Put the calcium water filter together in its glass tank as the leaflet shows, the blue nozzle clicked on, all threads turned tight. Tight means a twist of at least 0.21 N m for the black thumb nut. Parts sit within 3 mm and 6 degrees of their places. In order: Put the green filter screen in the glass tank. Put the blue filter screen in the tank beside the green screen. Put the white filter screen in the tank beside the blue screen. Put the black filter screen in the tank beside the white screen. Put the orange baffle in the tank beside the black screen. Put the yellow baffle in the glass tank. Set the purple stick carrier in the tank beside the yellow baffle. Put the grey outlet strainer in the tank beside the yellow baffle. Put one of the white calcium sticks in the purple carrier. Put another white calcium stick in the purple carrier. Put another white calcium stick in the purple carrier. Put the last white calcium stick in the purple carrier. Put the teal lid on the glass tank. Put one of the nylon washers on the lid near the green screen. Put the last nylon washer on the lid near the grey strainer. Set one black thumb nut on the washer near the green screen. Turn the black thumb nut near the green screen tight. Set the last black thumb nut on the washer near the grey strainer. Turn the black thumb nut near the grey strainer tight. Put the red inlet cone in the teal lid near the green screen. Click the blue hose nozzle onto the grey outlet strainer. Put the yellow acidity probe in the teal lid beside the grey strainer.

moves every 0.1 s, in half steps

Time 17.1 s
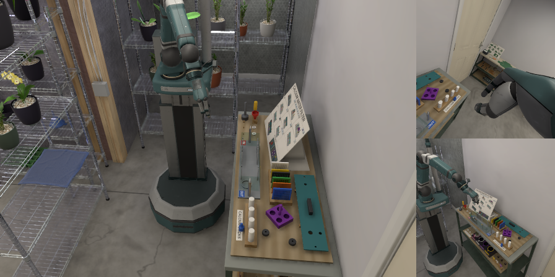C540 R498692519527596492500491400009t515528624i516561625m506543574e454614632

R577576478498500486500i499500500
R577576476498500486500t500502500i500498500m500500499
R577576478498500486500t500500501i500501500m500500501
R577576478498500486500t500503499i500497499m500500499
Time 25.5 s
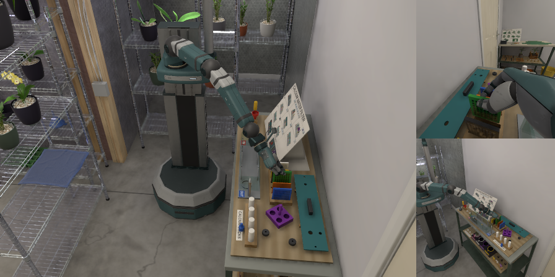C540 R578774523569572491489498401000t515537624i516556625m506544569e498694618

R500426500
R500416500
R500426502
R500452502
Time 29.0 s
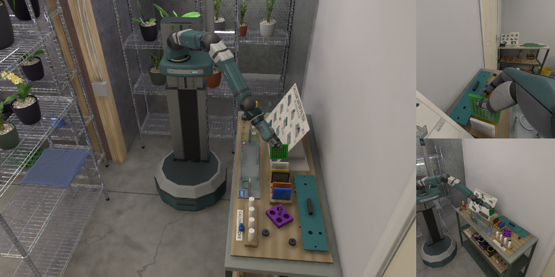C540 R574756550570571491488499401000t516537624i516556625m506544568e497668641

R444492593502502496500
R442494595502502496500
R442494595502502496500
R444494595502502496500
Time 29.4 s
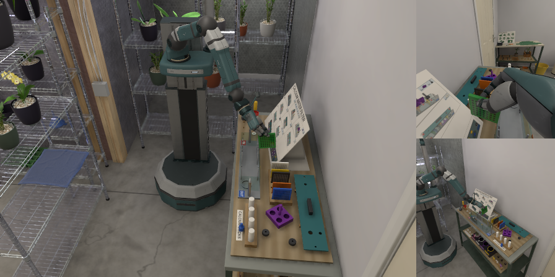C540 R562754569572569490487500401000t516537624i516556625m506544568e493652647

R444494597504502494500
R444494595
R450496585502500496500
R458502571502500496500
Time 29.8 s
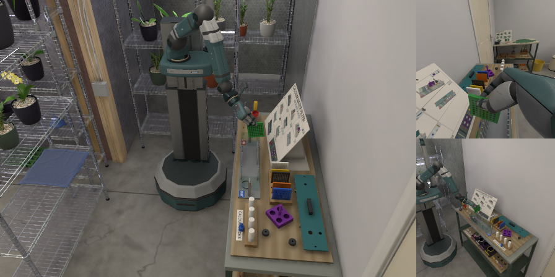C540 R550753588574566490485502401000t516537624i516556625m506544568e489641653

R473518547
R485530528502500498500
R496524512
hold
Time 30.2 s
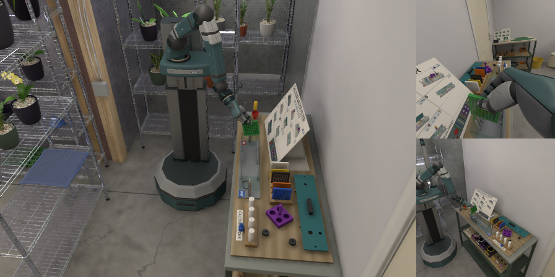C540 R546757595575565490485503401000t516537624i516556625m506544568e490642653

hold
R500500500
hold
hold
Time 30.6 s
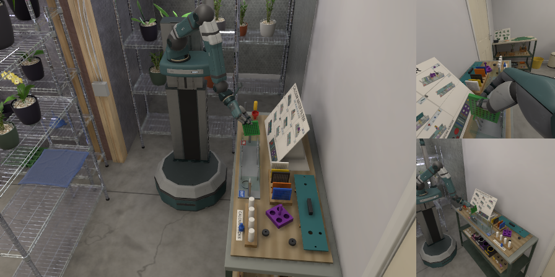C540 R546757595575565490485503401000t516537624i516556625m506544568e490642653

hold
hold
R498504500498496506500
R498508498496494510500
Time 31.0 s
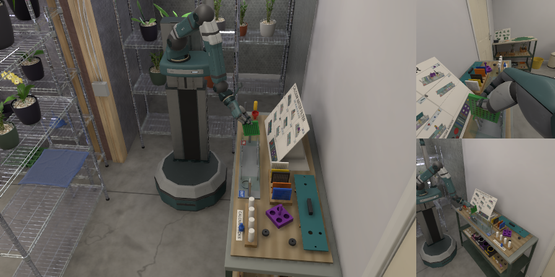C540 R546758595574566491486502401000t516537624i516556625m506544568e490642653

R498510498
R498510498
R496508500
R492506502500500502500t499504499
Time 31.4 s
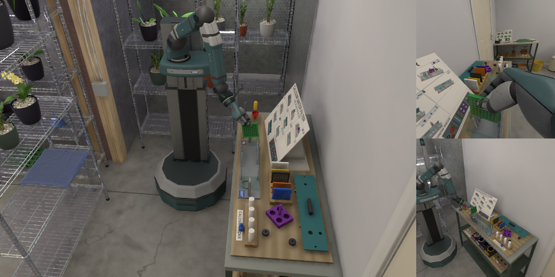C540 R546760594573568491487500401000t516537624i516556625m506544568e491643652

hold
R496500502
R500500500
R502504500
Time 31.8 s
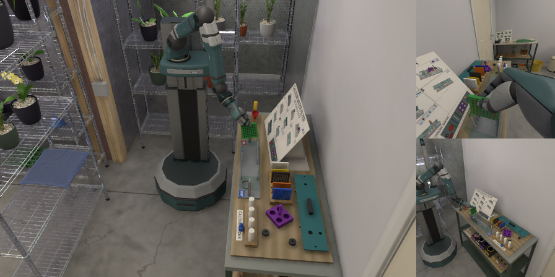C540 R545760595572569491487500401000t515537624i516556625m506544568e490643652

R502508500
R500510500
R500510500
R500512500
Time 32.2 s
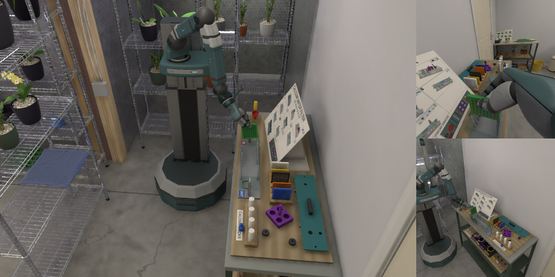C540 R545762595572569491488500401000t515537624i516556625m506544568e491645651

R502514498
R504514498
R506512498500500498500
R506510500
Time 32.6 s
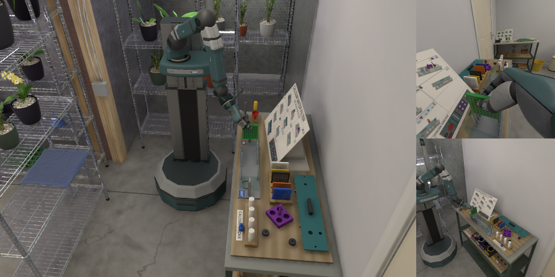C540 R546764594572568491488500401000t515537624i516556625m506544568e492647650

R504512500502500500500
R498500500500500500500
hold
hold
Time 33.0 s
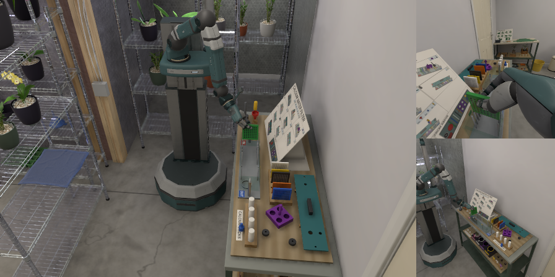C540 R546764594572568491488500401000t515536625i516556625m506544568e492647650

hold
hold
hold
R500486502502500500500
